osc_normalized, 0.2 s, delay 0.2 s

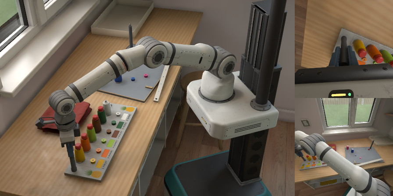R 757 208 117, 0 0 -100, -14 -99 0, 17. Base. Camera 820 1350 1176, -24 -76 -60, -95 32 -2

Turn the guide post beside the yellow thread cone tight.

[0.000, 0.000, 0.000, 0.000, 0.000, -0.660, 0.72, 0.000, 0.000, 0.000]
